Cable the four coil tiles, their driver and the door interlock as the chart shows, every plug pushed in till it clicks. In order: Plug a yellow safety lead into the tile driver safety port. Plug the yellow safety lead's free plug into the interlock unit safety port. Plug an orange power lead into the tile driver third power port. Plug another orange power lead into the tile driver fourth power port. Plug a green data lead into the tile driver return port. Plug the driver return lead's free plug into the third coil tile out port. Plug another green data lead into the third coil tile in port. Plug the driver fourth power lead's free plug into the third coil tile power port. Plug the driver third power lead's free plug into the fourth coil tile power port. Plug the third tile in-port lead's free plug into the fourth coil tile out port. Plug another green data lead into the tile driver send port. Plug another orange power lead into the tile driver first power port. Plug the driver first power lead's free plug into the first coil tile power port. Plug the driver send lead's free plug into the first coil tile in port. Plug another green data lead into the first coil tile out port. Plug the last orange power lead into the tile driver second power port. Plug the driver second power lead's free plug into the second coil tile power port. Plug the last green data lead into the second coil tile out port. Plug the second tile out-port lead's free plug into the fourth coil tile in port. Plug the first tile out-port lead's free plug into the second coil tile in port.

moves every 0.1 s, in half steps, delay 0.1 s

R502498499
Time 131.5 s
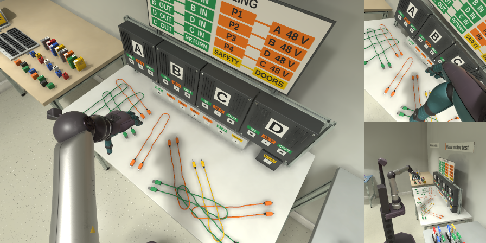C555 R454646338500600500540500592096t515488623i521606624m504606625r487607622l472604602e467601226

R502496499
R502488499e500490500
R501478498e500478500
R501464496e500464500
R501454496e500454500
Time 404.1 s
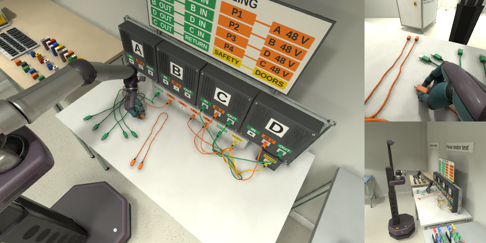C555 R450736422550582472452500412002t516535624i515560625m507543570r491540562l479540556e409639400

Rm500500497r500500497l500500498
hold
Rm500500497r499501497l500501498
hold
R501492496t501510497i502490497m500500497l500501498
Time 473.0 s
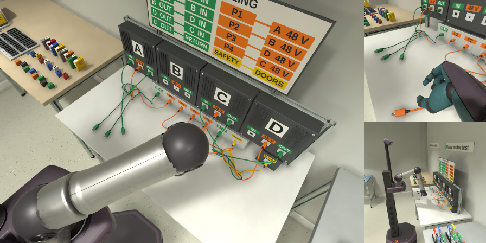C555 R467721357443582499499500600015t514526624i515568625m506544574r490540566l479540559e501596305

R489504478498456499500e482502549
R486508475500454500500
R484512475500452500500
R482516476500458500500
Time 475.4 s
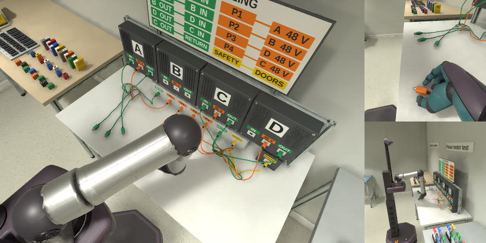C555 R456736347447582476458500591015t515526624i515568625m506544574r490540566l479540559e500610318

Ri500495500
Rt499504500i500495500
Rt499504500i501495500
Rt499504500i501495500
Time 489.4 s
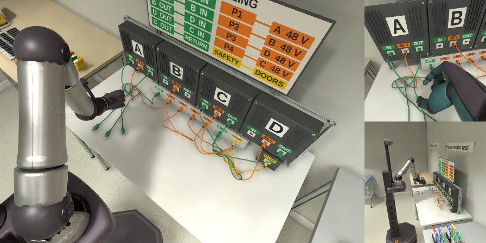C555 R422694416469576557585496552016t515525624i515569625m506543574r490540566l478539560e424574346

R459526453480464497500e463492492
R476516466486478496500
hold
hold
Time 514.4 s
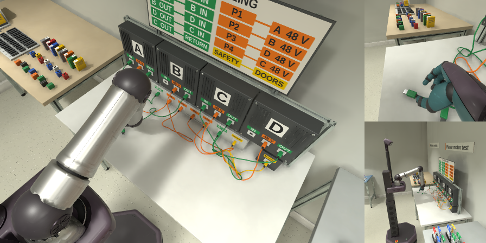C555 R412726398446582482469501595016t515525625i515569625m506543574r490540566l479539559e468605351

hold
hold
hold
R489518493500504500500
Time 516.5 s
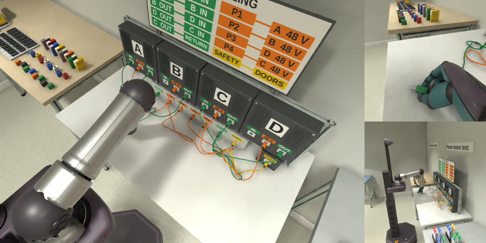C555 R406736396445582483471500596004t516533624i516562625m507543574r490540566l479539559e470616352

Rt501519493i503481493m500500497
Rt501520493i503481493m500500497r500500497l501501497
Rm500500497r500500497l501500498
Rt501517494i503483494m500500497l500500498
Rt501519493i504481493m500500497r500500497l500500498
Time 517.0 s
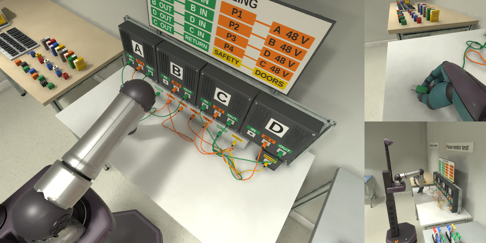C555 R406736396445582483471500596003t516534624i515561625m507544570r490540561l479539555e470616352

Rm500500497l500500498
Rt500516494i502483494m500500497r500501497l500501498
Rt500514495i500485494m500500497l500501498
R501494498t500508498i499491497m500500497r500501498
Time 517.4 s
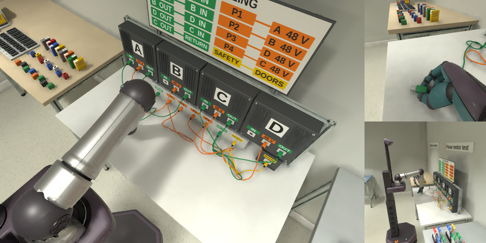C555 R406736396445582483471500596003t516535624i517561625m507544566r490541558l479540553e470616352

R501472498m500501498r499501498l500501499
R501446498m500501498l500501499
R501426498r499501499
R499422498r500502499e497432482
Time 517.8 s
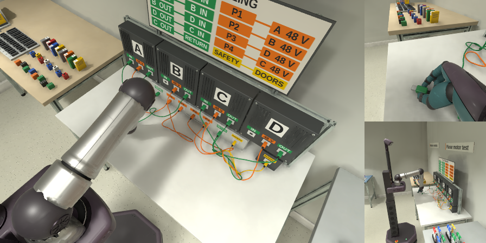C555 R406731396445582483471500596004t516533625i515561625m507545563r490542556l478541551e470610351

R499440498
hold
hold
R501494496
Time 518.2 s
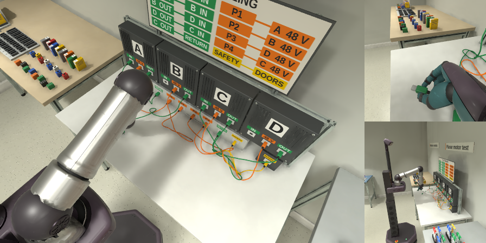C555 R406723396445582483471500596004t516533625i515561625m507545563r490543556l478542551e469603349

hold
hold
hold
hold
B500491500
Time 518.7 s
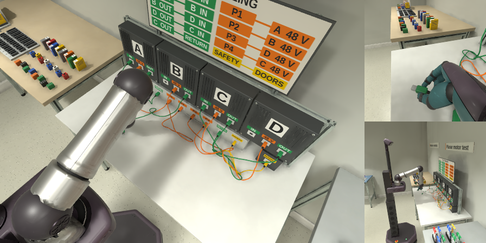C555 R406722396445582483471500596004t516533625i515561625m507545563r490543556l478542551e469603349

B499476500
B499460500
R506496493 B499451500
B499450500
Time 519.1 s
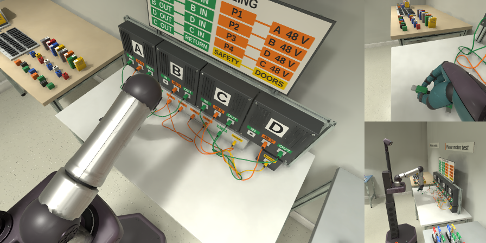C555 R417722387445582483471500596004t516533625i515561625m507545563r490543556l478542551e481603340

B499458500
B499472500
B499489500
hold
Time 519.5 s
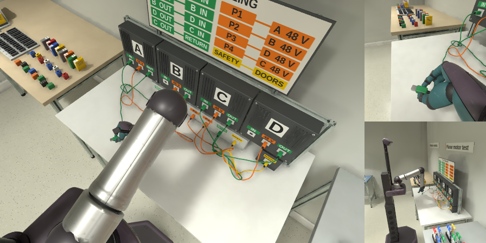C555 R428722379444581484471499596004t516533625i515561625m507545563r490543556l478542551e491603332

hold
hold
hold
hold
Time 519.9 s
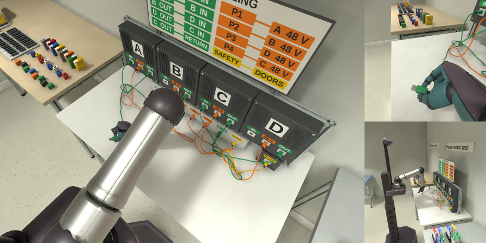C555 R427722380445582483471500596004t516533625i515561625m507545563r490543556l478542551e490603332

hold
hold
R501498496t501511496
R505498495500502500500t501512496i502489497
R517494492500508500500
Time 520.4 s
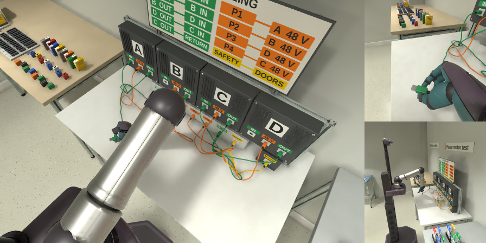C555 R427722380445582483471500596004t516534624i515561625m507545563r490543556l478542551e491603332

R532492490500518500500
R556486486500530500500
R574484481500540500500
R578482480500544500500
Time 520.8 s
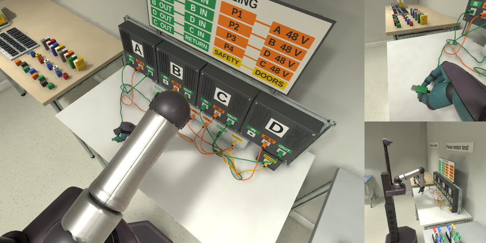C555 R432721379443582489481500598004t516534624i516561626m507545563r490543556l478542551e497602327

R576484479501542498500
R570486480501538498500
R565486482501536498500
R565486482501536498500
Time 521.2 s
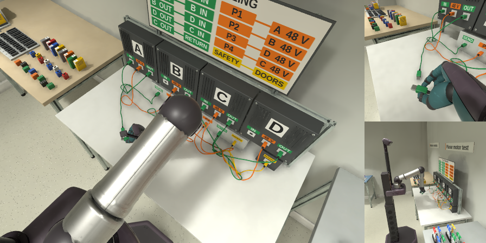C555 R444719376443582502504500600004t516534624i516561626m507545563r490543556l478542551e500597322

R563486482500534500500
R563486482500534500500
R562486484500534500500
R561486483500534500500
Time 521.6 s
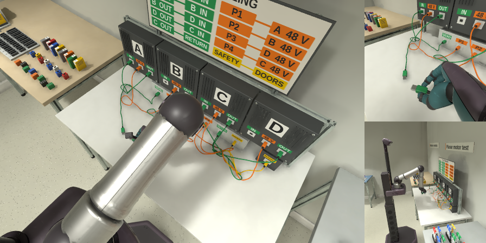C555 R454717375444582513522500597004t516534624i516561626m507545563r490543556l478542551e500593320

R561486483500534500500
R561486481501534498500
R561484483501536498500
R561486483500536500500
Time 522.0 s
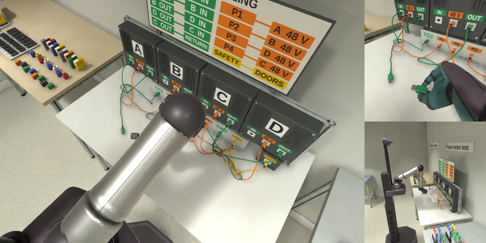C555 R464715373448582523540500592004t516534624i516561626m507545563r490543556l478542551e500590317

R561486483500536500500
R561486483500534500500
R561486483498534499500
R561486483498534499500
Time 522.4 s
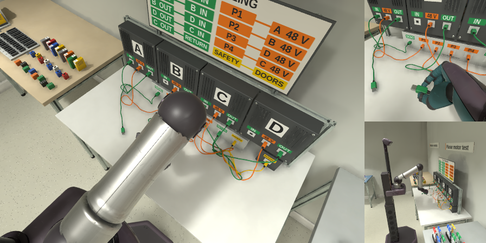C555 R474712371453582533557500582004t516534624i516561626m507545563r490543556l478542551e500587315

R561486483501534498500t502511497i501488496
R559486483501534498500
R558486485501534498500
R560486485500536500500
